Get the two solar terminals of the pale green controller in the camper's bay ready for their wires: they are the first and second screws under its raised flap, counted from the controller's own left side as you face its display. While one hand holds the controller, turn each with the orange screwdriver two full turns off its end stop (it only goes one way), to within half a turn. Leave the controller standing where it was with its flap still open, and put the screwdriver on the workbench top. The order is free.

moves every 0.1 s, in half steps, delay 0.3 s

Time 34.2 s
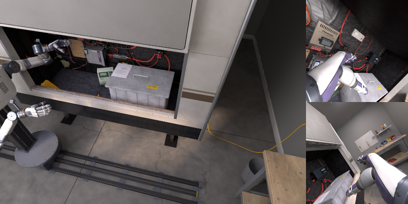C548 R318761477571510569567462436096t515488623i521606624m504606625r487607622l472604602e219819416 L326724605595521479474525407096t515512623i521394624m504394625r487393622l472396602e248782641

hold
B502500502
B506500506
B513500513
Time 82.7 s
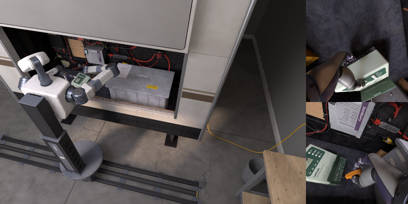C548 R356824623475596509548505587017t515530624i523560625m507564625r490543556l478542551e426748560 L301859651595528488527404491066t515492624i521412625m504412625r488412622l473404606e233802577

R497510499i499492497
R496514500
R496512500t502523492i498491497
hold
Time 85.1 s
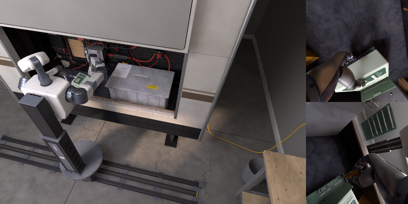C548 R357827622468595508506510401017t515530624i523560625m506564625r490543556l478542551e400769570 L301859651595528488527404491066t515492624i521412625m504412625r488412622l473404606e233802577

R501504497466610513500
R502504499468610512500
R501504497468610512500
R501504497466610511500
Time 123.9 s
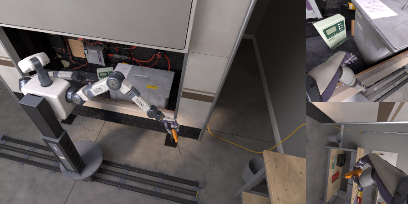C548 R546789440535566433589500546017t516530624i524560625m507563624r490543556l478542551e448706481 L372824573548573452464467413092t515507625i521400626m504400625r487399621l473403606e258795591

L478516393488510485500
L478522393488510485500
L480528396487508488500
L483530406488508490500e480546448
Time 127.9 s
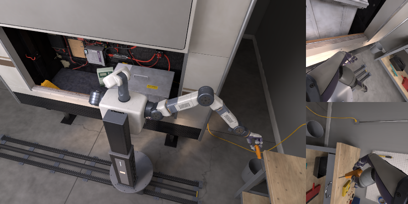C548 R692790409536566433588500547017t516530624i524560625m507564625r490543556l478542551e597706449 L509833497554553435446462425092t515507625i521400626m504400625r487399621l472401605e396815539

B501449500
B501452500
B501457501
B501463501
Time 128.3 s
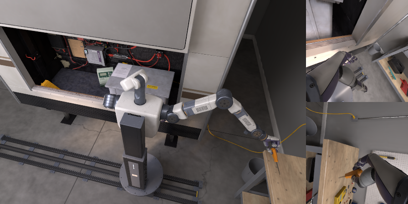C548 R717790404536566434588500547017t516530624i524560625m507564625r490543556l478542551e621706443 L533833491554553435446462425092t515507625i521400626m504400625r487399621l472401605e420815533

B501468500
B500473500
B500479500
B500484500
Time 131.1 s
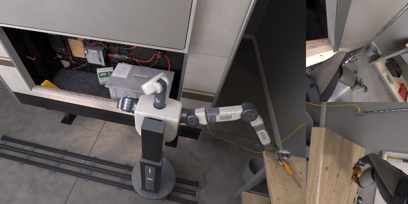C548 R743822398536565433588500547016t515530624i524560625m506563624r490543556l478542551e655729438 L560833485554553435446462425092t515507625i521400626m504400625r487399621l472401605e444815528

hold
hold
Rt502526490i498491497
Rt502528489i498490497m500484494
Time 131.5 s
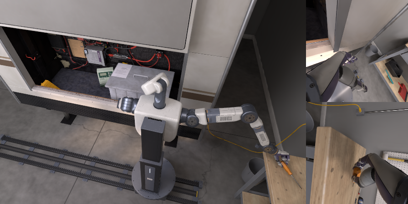C548 R743824398536565433588500548017t515530624i524560625m506563624r490543556l478542551e655729437 L560833485554553435446462425092t515507625i521400626m504400625r487399621l472401605e444815528

R499502503t502529488m500484493
hold
Rt502528489m499485494
hold
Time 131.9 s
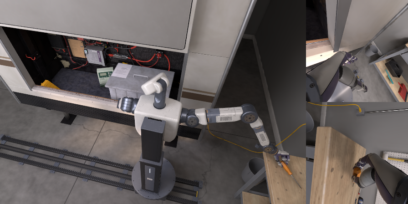C548 R743824398536565433588500548017t515530624i523560625m506563624r490543556l478542551e655729437 L560833485554553435446462425092t515507625i521400626m504400625r487399621l472401605e444815528

Rt501527490i499491497
hold
R500502500t501525491i499492497m500486495
R500506500
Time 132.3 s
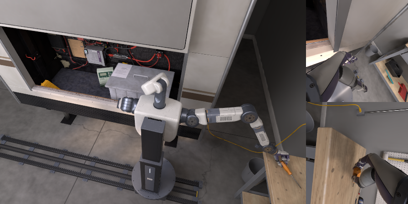C548 R743825398536565433588500548017t515530624i523560625m506563624r490543556l478542551e655730437 L560833485554553435446462425092t515507625i521400626m504400625r487399621l472401605e444815528

R500512500t501524491m499487495
R502514499i498493497m499487495
R502514499
R502512499
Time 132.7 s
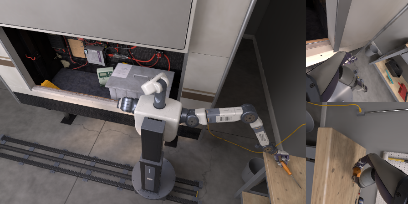C548 R743825398536565433588500548017t515530624i524560625m507563624r490543556l478542551e656730437 L559833485554553435446462425092t515507625i521400626m504400625r487399621l472401605e444815528

R500512500t501526490i498491497m500486495
R500512500
R500514500
R501514502
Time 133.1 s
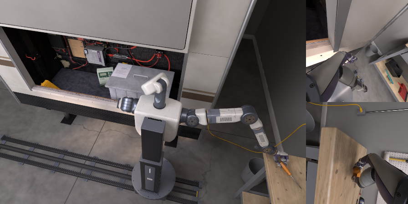C548 R743828398536565433588500547017t515530624i523560625m506563624r490543556l478542551e656732436 L560833485554553435446462425092t515507625i521400626m504400625r487399621l472401605e444815528

R500500500
hold
hold
hold
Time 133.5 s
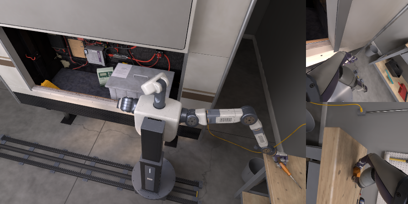C548 R743829398537565433588500548017t515530624i523560625m507563624r490543556l478542551e656733436 L559832485554553435446462425092t515507625i521400626m504400625r487399621l472401605e444815528

hold
hold
Rt501516495i499495498m499492497
Rt500503500i500499500m500498500
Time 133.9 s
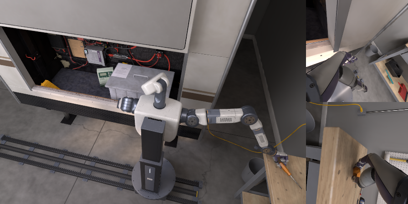C548 R743829398536565433588500547017t515530624i523560625m507563624r490543556l478542551e656733436 L559833485554553435446462425092t515507625i521400626m504400625r487399621l472401605e444815528

Rt500498500i500502500m500501500
Rt500497500i500504500m501504500
Rt500493499i500512500m500508500r500499501l500499501
Rt500489500i500517500m500513501r500500503
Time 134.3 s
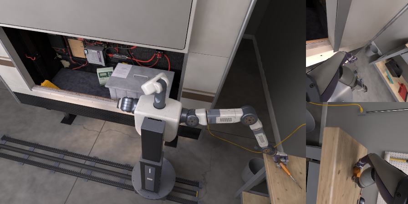C548 R743829398536565433588500547019t515528624i523560625m506564624r490543556l478542551e656733436 L559833485554553435446462425092t515507625i521400626m504400625r487399621l472401605e444815528

Rt500492500i500516499m500507501r500499504l500499504
R500500500t500497500i501511499r500496505l500499504
Ri501502500r500498506l501499506
Ri500496501l500500503
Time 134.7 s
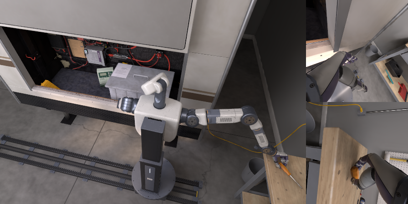C548 R743829398536565433588500547040t515519624i523574625m507575625r490543558l478541552e656733436 L560833485554553435446462425092t515507625i521400626m504400625r487399621l472401605e444815528

Ri500495501m499500500r500501503l500500502
Ri500495500r500500502l500500502
hold
Ri500498500
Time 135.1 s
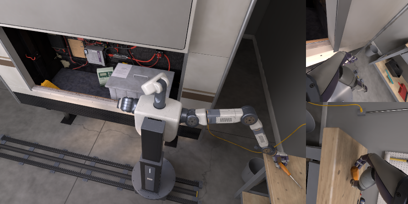C548 R743829398536565434588500547044t515518624i524578625m507575625r490541564l478540557e656733436 L560833485554553435446462425092t515507625i521400626m504400625r487399621l472401605e444815528

Rl501499501
R500498500t500496500i500503500m500504500
R496468506t500486500i501516500m500514500
R491430514
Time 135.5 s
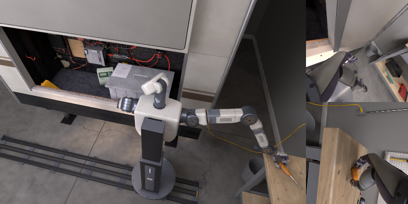C548 R743829398536565434588500548042t515518624i523575625m506575625r490540566l478540559e656733436 L560833485554553435446462425092t515507625i521400626m504400625r487399621l472401605e444815528

R484404530497500499500t500491500i500509500
R476406543
R471414554e467422558
R469420559e462426562
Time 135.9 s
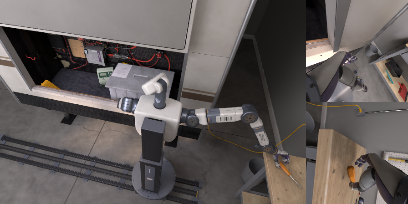C548 R742820400536565433588500548068t515506624i524589626m506588625r490540566l479539560e653723440 L560833485554553435446462425092t515507625i521400626m504400625r487399621l472401605e444815528

R468422562e456432564
R467426560e453438561
R478446543e465458543
R490476519e484482519
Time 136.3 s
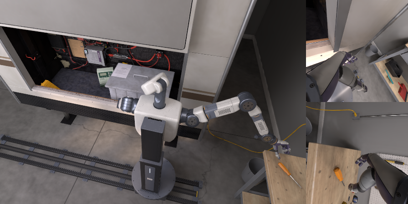C548 R736803411536565433588500548070t515504624i524589626m506589625r490540566l479539560e646707451 L560833485554553435446462425092t515507625i521400626m504400625r487399621l472401605e444815528

Re498498505
hold
hold
hold
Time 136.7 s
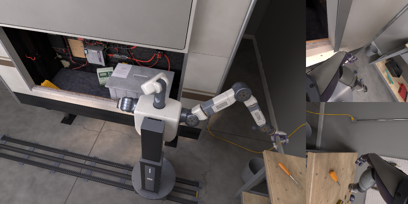C548 R732794418536565433588500548070t515504624i524589626m506589625r490540566l479539560e641702457 L559833485554553435446462425092t515507625i521400626m504400625r487399621l472401605e444815528

hold
hold
hold
hold
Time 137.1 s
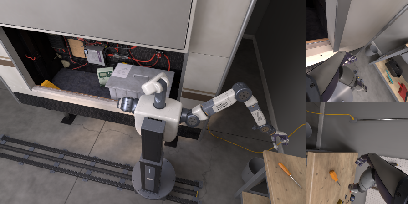C548 R732794418536565433588500547070t515504624i524589626m506589625r490540566l479539560e641702457 L560833485554553435446462425092t515507625i521400626m504400625r487399621l472401605e444815528

hold
hold
hold
hold
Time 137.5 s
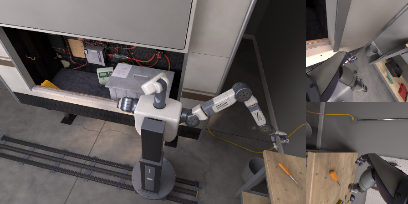C548 R732794418536565433588500547070t515504624i524589626m506589625r490540566l479539560e641702457 L560833485554553435446462425092t515507625i521400626m504400625r487399621l472401605e444815528

hold
hold
hold
hold
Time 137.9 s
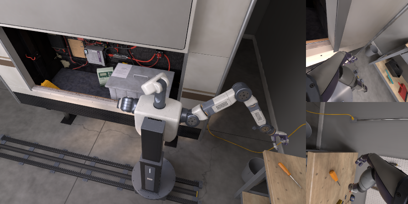C548 R732794418536565433588500547070t515504624i524589626m506589625r490540566l479539560e641702457 L560833485554553435446462425092t515507625i521400626m504400625r487399621l472401605e444815528

hold
hold
hold
hold
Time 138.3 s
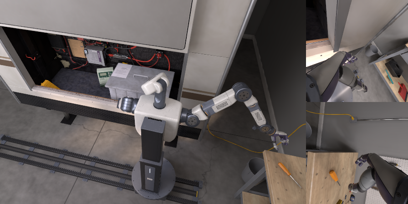C548 R732794418536565433588500547070t515504624i524589626m506589625r490540566l479539560e641702457 L560833485554553435446462425092t515507625i521400626m504400625r487399621l472401605e444815528

done
